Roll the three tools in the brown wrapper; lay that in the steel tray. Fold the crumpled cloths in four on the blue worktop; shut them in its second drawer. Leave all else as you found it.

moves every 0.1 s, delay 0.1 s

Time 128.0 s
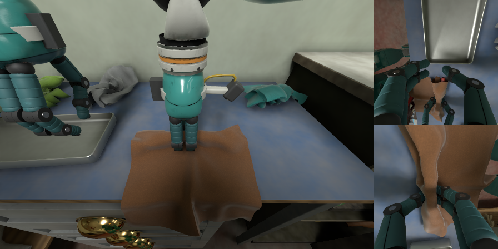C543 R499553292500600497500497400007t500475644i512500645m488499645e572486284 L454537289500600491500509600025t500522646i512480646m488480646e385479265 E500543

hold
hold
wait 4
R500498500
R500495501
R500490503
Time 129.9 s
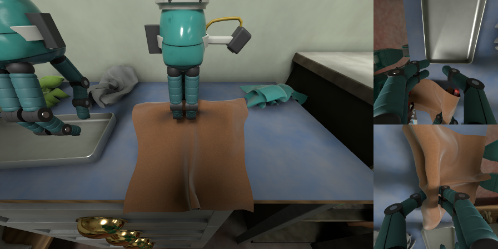C543 R499538299500600497500497400007t500476645i512500646m488499646e572477286 L454537289500600492500508600025t500522646i512480646m488480646e385479265 E500543

R500489512t500514495
R500491513i500489494
R500492513m500488494
R500493514
R500493515
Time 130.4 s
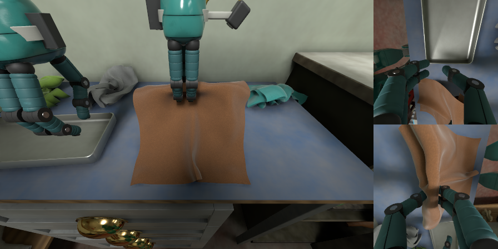C543 R499533306500600496500496400006t500476644i512500646m488499646e571474286 L454537289500600491500509600025t500522646i512480646m488480646e385479265 E500543

R500493516
R500493515
R500494515
R500493515
R500493515
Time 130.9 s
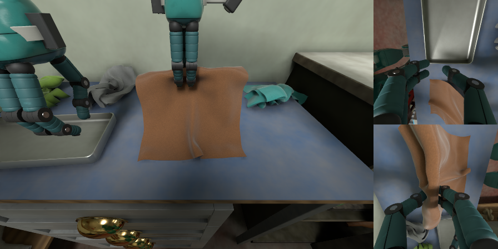C543 R499529314500600496500496400006t500476644i512500646m488499646e568472287 L454537289500600491500509600025t500522646i512480646m488480646e385479265 E500543

R500493515
R500493515
R500493515
R500495512
R500497508
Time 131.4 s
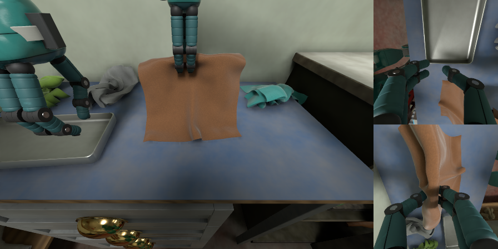C543 R499525322500600496500496400006t500476644i512500646m488499646e564469288 L454537289500600491500509600025t500522646i512480646m488480646e385479265 E500543

hold
R500499501
hold
hold
hold
R500498501
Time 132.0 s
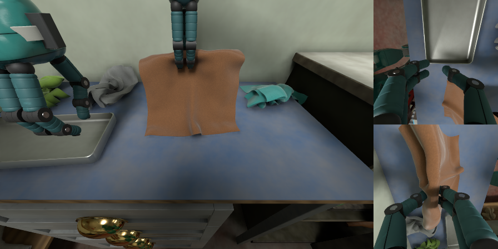C543 R499525324500600496500496400006t500476644i512500646m488499646e563469288 L454537289500600491500509600025t500522646i512480646m488480646e385479265 E500543

R500495502
R500491504
R500488505
R499487506
R500488506
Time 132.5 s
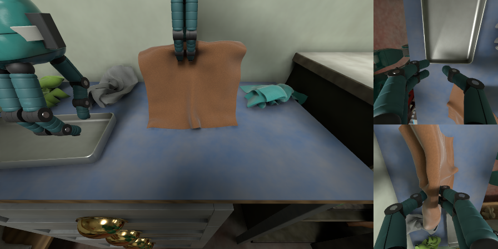C543 R499520326500600497500497400006t500476644i512500646m488499646e562467288 L454537289500600491500509600025t500522646i512480646m488480646e385479265 E500543

R500488505
R500487506
R499487506
R500488506e496489500
R500490504
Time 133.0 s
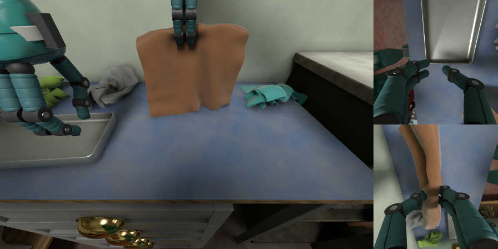C543 R499514329500600496500496400006t500476644i512500646m488499646e560463288 L454537289500600491500509600025t500522646i512480646m488480646e385479265 E500543

R501493503
R500497502
R500499501
hold
hold
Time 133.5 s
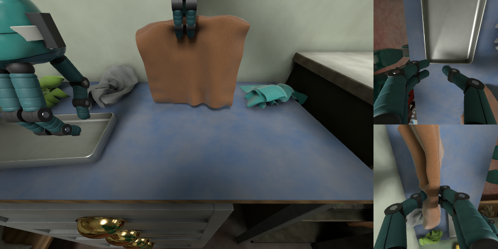C543 R499511330500600496500496400006t500476644i512500646m488499647e559460288 L454537289500600491500509600025t500522646i512480646m488480646e385479265 E500543

hold
hold
hold
hold
hold
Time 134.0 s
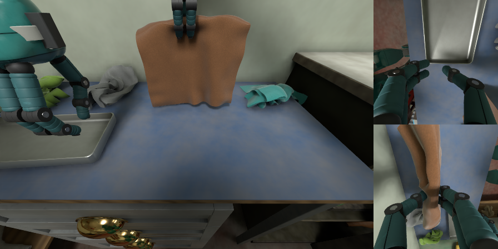C543 R499511330500600496500496400006t500476644i512500646m488499647e559460288 L454537289500600491500509600025t500522646i512480646m488480646e385479265 E500543

hold
hold
hold
hold
hold
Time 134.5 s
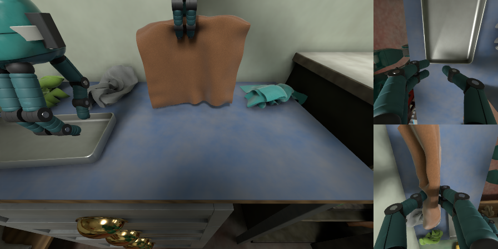C543 R499511330500600496500496400006t500476644i512500646m488499647e559460288 L454537289500600491500509600025t500522646i512480646m488480646e385479265 E500543

R500502498
R500506496
R500510494
R500513492
R500514491
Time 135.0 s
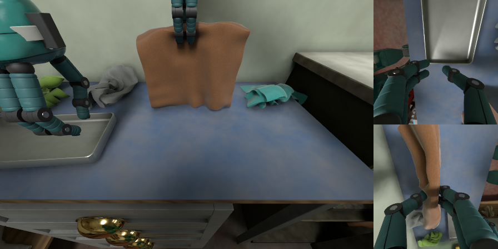C543 R499515328500600497500497400006t500476644i512500646m488499647e561463288 L454537289500600491500509600025t500522646i512480646m488480646e385479265 E500543

R500514489
R500512488
R500512488
R500512488
R500512488
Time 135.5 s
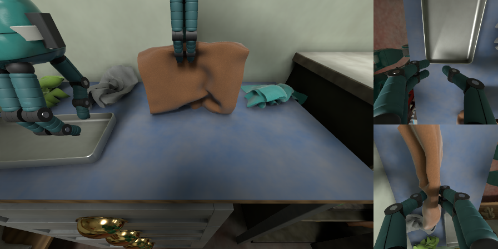C543 R499522322500600497500497400006t500476644i512500646m488499647e564466288 L454537289500600491500509600025t500522646i512480646m488480646e385479265 E500543

R500512488
R500511487t500509498i500492497m500492496
R500511487t500504499i500495498m500495497
R500512488t500506498i500494497m500494496
R500512488t500509498i500492496m500492496
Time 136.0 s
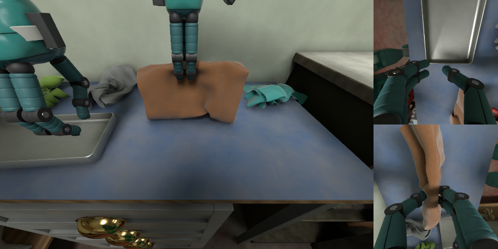C543 R499529315500600497500497400007t500476645i512500646m488499646e568471287 L454537289500600491500509600025t500522646i512480646m488480646e385479265 E500543

R500512488t500510497i500491496m500491496
R500511488t500512496i500490495m500490495
R500511487t500514496i500489494m500489494
R500511487m500488494
R500511487i500489494
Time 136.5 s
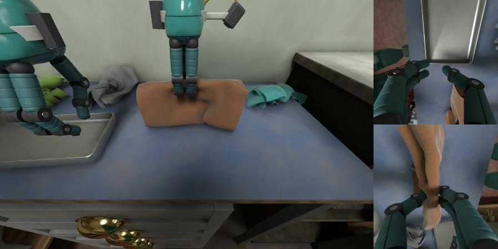C543 R499535309500600497500497400006t500476645i512499646m488499646e569475287 L454537289500600491500509600025t500522646i512480646m488480646e385479265 E500543

R500510486t500514495e503503499
R500510486t500509497i500492496m500492496
R500510487t500505499i500495498m500495498
R500511486
R500510486m500495497
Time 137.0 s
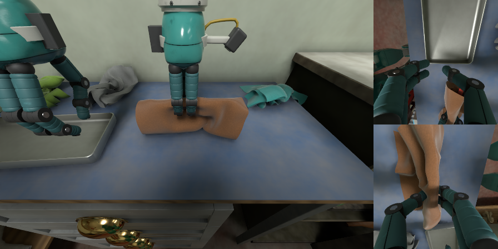C543 R499540302500600497500497400007t500476645i512500647m488500647e571478286 L454537289500600491500509600025t500522646i512480646m488480646e385479265 E500543

R500510486
R500510487
R500510487
R500510486
R500511487
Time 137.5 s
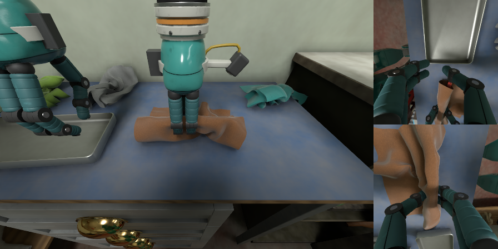C543 R499546294500600497500497400007t500475645i512500647m488499646e572481285 L454537289500600491500509600025t500522646i512480646m488480646e385479265 E500543

R500511487
R500511488
R500509490
R500506493
R500503497
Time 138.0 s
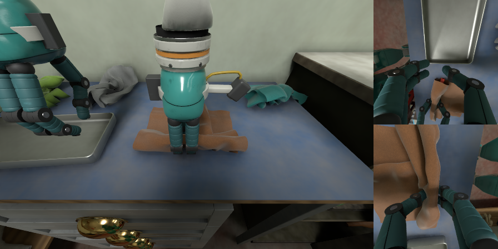C543 R499552288500600497500497400007t500475645i512500647m488499646e573485284 L454537289500600491500509600025t500522646i512480646m488480646e385479265 E500543

hold
hold
hold
R500501501
R500502502
R500503502
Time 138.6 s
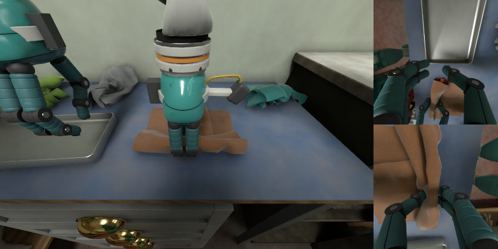C543 R499552288500600497500497400007t500475645i512500647m488499646e573486284 L454537289500600491500509600025t500522646i512480646m488480646e385479265 E500543

R500503502
R500502502
Rt500508498i500493496m500494497
Rt500509497i500492495m500492496
Rt500511497i500491495m500491496
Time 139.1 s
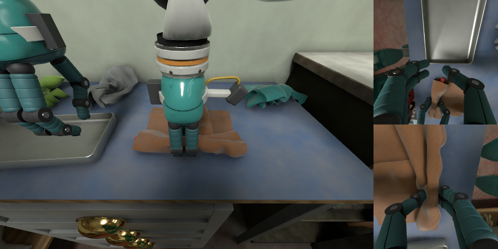C543 R499553289500600497500497400007t500476645i512500647m488500646e573486284 L454537289500600491500509600025t500522646i512480646m488480646e385479265 E500543

Rt500512496i500489494m500490495
Rt500514495m500489494
Ri500488493m500488494
Rt500511496i500493495m500494496
Rt500500499i500512500m500513501
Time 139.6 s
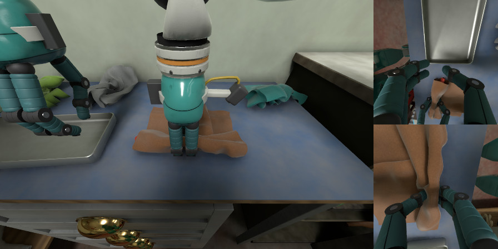C543 R499553289500600497500497400006t500477644i512500647m488500646e573486284 L454537289500600491500509600025t500522646i512480646m488480646e385479265 E500543

Rt500489501i500527501m500531501
Rt500484502i500532501m500528501
Rt500486502i500527500m500526500
Rt500493500i500515499
hold
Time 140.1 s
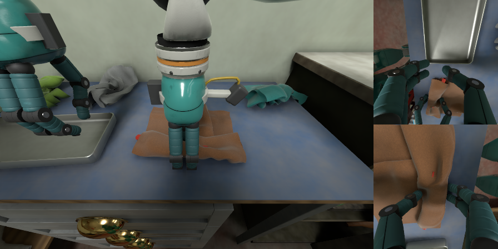C543 R499553289500600497500497400053t500463646i512533647m488532647e573486284 L454537289500600491500509600025t500522646i512480646m488480646e385479265 E500543

hold
hold
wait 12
R500496500 L501500501
R500491500 L501500502
R500485501 L502500504
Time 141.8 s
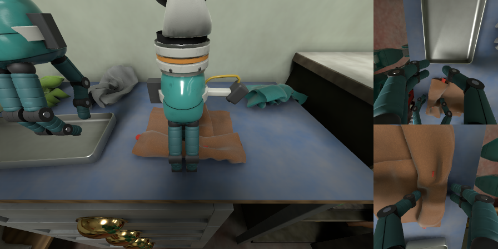C543 R499551289500600497500497400059t500462645i512537647m488537647e573485284 L454537290500600491500509600025t500522646i512480646m488480646e385479265 E500543

R500481502 L503500505501500500500
R502480503 L503500505
R505483504 L503500505501500500500
R508487505 L504500505
R511490507 L504500505501500500500
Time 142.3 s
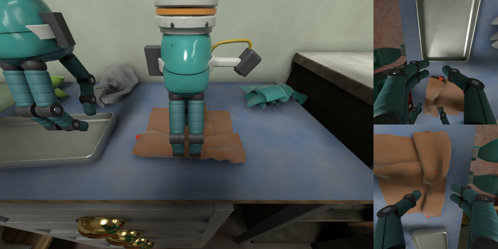C543 R501542291500600497500497400059t500462645i512537647m488537647e575480285 L456537292500600493500507600025t500522646i512480646m488480646e387479267 E500543

R515493509 L503500505
R517496509 L503500505501500500500
R519497510 L503500505
R519497510 L503500505501500500500
R519498511 L503500506
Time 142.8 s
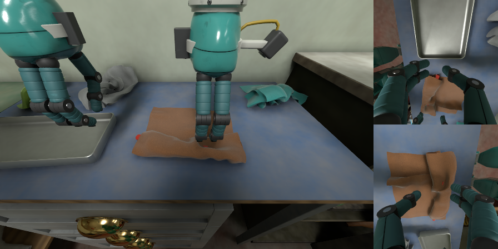C543 R509539295500600497500497400059t500462645i512537647m488537647e582478284 L457537295500600494500506600025t500522646i512480646m488480646e389480268 E500543

R519498511 L504500506501500500500
R519497511 L504500505
R519497510 L503500505501500500500
R519498510 L503500505
R518498510 L503500505501500500500
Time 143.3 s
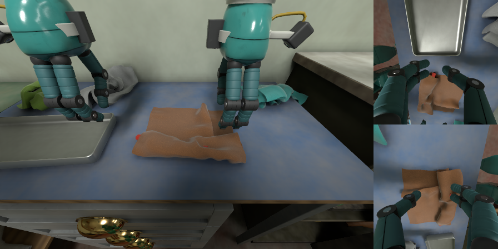C543 R520538301500600497500497400059t500462645i512537647m488537647e590476281 L459537298500600496500504600025t500522646i512480646m488480646e391480270 E500543

R514498508 L502500504
R510498506 L501500502
R505499503 L501500501
hold
hold
